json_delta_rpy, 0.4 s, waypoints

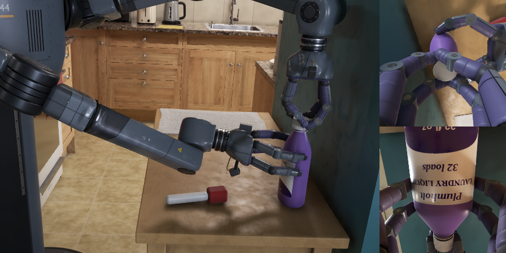R 728 415 129, 78 61 -14, -62 79 0, 90, tips 22 -54 176, 22 55 176, -22 52 176, -22 -54 176. L 734 422 225, 1 0 -100, -86 -50 -1, 0, tips 28 -3 168, 22 -14 174, -22 2 170, -22 11 174. Camera 1208 -509 555, -64 69 -34, 72 69 5

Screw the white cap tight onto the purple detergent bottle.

{"right": {"position": {"x": 1.5, "y": 1.2, "z": -1.4}, "grip": 0.50, "thumb": {"thumb_x": -0.2, "thumb_y": 30.8, "thumb_z": -5.0}, "index": {"index_x": 0.0, "index_y": -43.8, "index_z": -9.0}, "middle": {"middle_x": 0.0, "middle_y": -44.7, "middle_z": -10.7}, "ring": {"ring_x": 0.0, "ring_y": 45.9, "ring_z": -10.0}}, "left": {"position": {"x": 1.6, "y": 1.1, "z": -1.3}, "rotation": {"roll": -0.1, "pitch": 0.0, "yaw": -3.0}, "thumb": {"thumb_x": -6.9, "thumb_y": -13.0, "thumb_z": -6.5}, "index": {"index_x": 0.0, "index_y": 41.9, "index_z": -22.2}, "middle": {"middle_x": 0.0, "middle_y": 24.1, "middle_z": -15.8}, "ring": {"ring_x": 0.0, "ring_y": -39.0, "ring_z": -21.8}}}
